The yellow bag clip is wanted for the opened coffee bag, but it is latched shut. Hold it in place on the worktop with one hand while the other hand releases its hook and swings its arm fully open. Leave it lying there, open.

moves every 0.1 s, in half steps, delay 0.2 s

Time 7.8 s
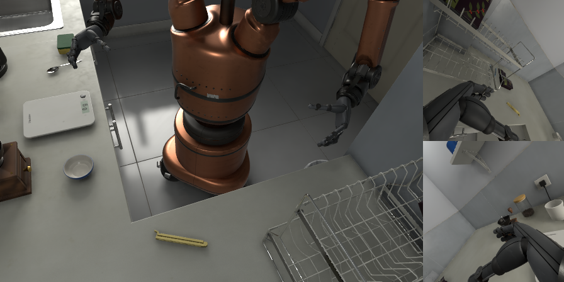C551 R425635433546508411411512455081t513490603i518589604m503590605r489590602e424561515 L579644385404508473472457586081t513510603i518411604m503411605r489410602e602562448

hold
Lt506497501i500497499m500499500
Lt531478501i501492497m500492499r500497499
Lt549452489i503479488m500481496r499489496
Lt543430472i504473481m500470487r497477487
Lt510424460i504477481m500471483r496474483
Lt489446469i502486486m500484489
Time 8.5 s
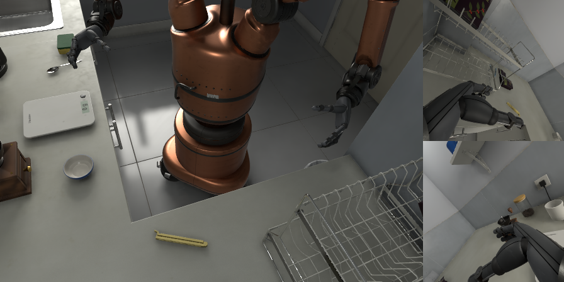C551 R424635433546508411411512455081t513490603i518589604m503590605r489590602e424561515 L579644385404508473472457586072t553481601i519398598m503397603r489403600e602562448

Li501497497m500492493r499492493
Li499501501r500497497
Lt494504504i494522517m500519512r500508507
Lt492517509i492550524m500560515r502542517
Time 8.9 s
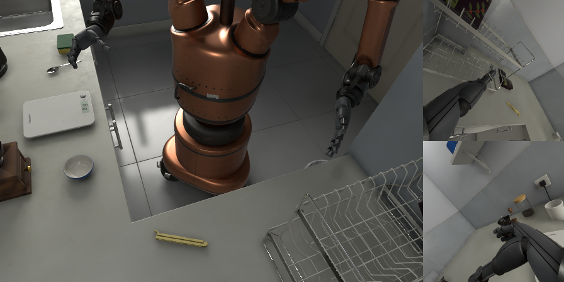C551 R425635433546508411411512455081t513490603i518589604m503590605r489590602e424561515 L579644385404508473472457586026t552416565i522382585m503374588r486381584e602562448

Lt484529509i494568517m501584487r505577500
Lt475537500i497554506m502566462r505574467
Lt477531494m502532463r503543455
Lt485521496i500507499m501507482
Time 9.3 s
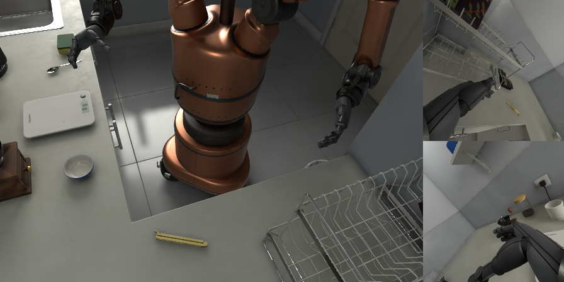C551 R425635433546508411411512455081t513490603i518589604m503590605r489590602e424561515 L579644385404508473472457586000t539436574i514439608m504448594r490441597e602562448

Lt493509497i500503499m500502494r501501489
Lt497503499m500500496
Rt506503501i500503499m500501500 Lt497502498i501504499
Rt531522501i501508497m500508499r500503499
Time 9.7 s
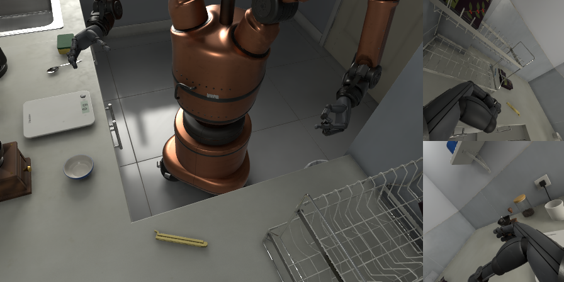C551 R425635433546508411411512455081t513490603i518589604m503590605r489590602e424561515 L579644385404508473472457586000t520461569i514456606m505464565r492466556e602562448

Rt549548489i503521488m500521494r499511496
Rt543570472i504527481m500528489r497524487
Rt510576460i504523481m500526486r496526483
Rt489554468i502514486m500519486
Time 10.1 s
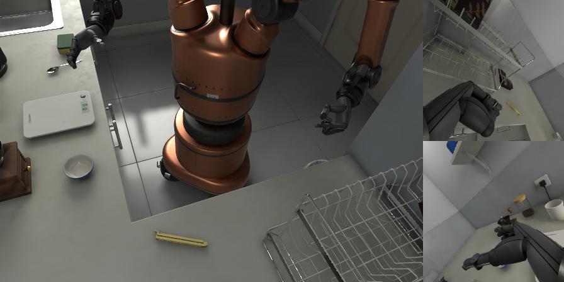C551 R425635433546508411411512455072t553519601i519602598m503604603r489597600e424561515 L579644385404508473472457586000t518463567i515459605m505463563r492466556e602562448

Rt482529483i501503497m501508493r499507493
Rt489509496i501502498m501501499
Rt494499505i501493506m500479513r500490508
Rt492491511i502485513m500432512r502452517
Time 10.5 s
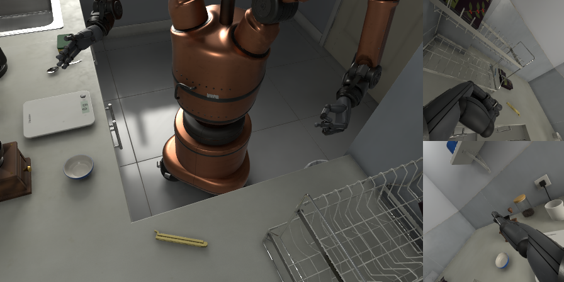C551 R424635433546508411411512455026t552584564i522619584m504626588r486619585e424561515 L579644385404508473472457586000t518463567i515459605m505463563r492466556e602562448

Rt486486513i502479515m501412478r505419495
Rt481486510i502485509m501432454r506426460
Rt485491504i500487506m501472457r503460449
Rt492494501m500496480
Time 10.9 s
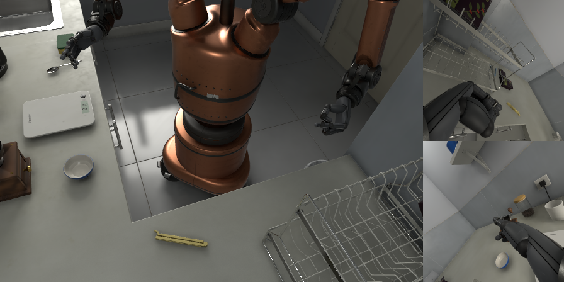C551 R425635433546508411411512455000t540574577i524602598m504545589r490553595e424561515 L579644385404508473472457586000t518463567i515459605m505463563r492466556e602562448

Rt497498499m500500494
Rt499497501i500498501m500501495r500500496
R507504491503498501500 L491504495497502497500
R517512478507496501500t500498501 L476510484490506491500
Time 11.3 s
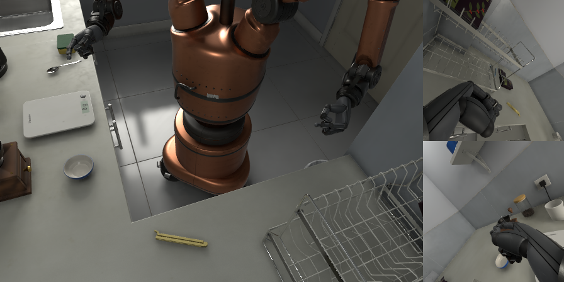C551 R425635433546508411411512455000t528567578i524593601m505533556r491531550e424561515 L579644385404508473472457586000t518463567i515459605m505463563r492466556e602562448

R532524457512494502500 L458520470484510487500
R546532438516492502500 L440530458479512485500
R555538428519492503500 L428534449475514482500
R560540424519492503500 L423536447475514480500
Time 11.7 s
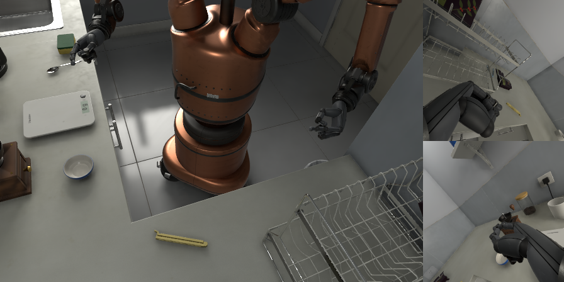C551 R430638426548514414413513453000t528566579i524592602m505534554r491531549e423563508 L572647381403512477474466591000t518463567i515459605m505463563r492466556e602567442

R559542422517490504500 L423536447475514480500
R559542422517490504500 L421536448475514480500
R559540422519492503500 L421534448475512482500
R563540421519492503500 L421534448475512482500
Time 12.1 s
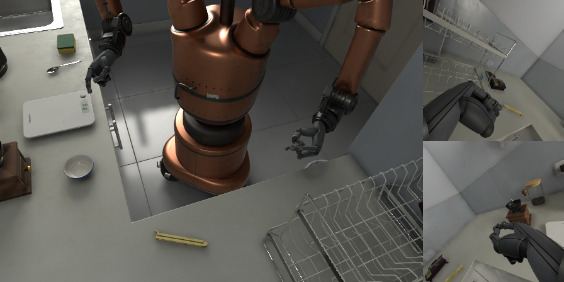C551 R444649408554527421416518449000t528565579i524592602m505534554r491531549e424569493 L554657368404524485482490598000t518463567i515459605m505463563r492466556e598576431

R561540421517492504500 L423536447475514480500
R559540422517490504500 L423536447475514480500
R559540422519490503500 L421534448475512482500
R559540422519492503500 L421534448477512481500
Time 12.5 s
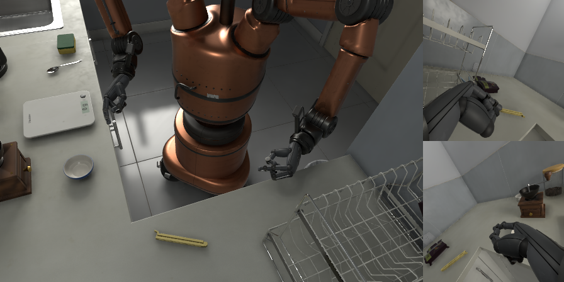C551 R456657393558537428419522446000t528565579i524592602m505534554r491531549e431574477 L539664358406533489491508599000t518463567i515459605m505463563r492466556e591587420

R559542422517492504500 L421536448477514479500
R559544422517492504500 L423536447475514480500
R559544422519492503500 L421538450475512480500
R559544422519492503500 L421538450475512482500
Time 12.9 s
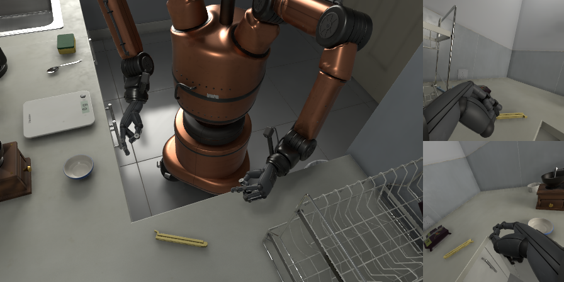C551 R469667376562548437422527444000t528565579i524592602m505534554r491531549e442581462 L522672347411545491504526596000t518463567i515459605m505463563r492466556e580598412

R558544425517492504500 L424538451475512482500
R556546425517490504500 L424538451475514480500
R551542434517492504500 L433536456475512482500
R542536444515492505500 L445530464475512482500
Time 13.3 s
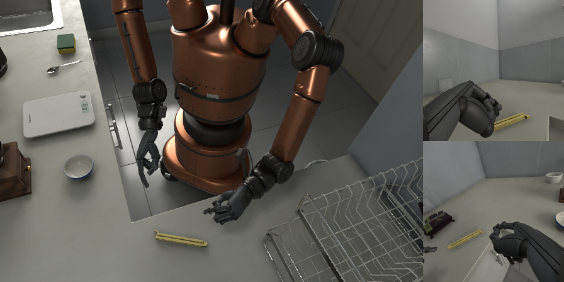C551 R481677360564557449425533443000t528565579i524592602m505534554r491531549e460591450 L505681336417555491518542589000t518463567i515459605m505463563r492466556e566612407

R530526458512494504500 L459522473481510484500
R521518472509496501500 L471516482485508489500
R511508485504498500500 L484510492491504495500
R504502494
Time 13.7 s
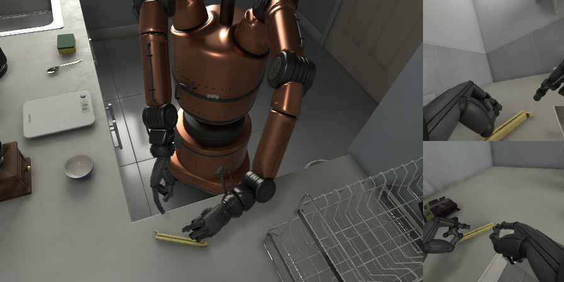C551 R490685349566563459428538442000t528565579i524592602m505534554r491531549e475601444 L494688329423563489532552579000t518463567i515459605m505463563r492466556e556624407

R502498499
L500498500
hold
L500500500499500498500
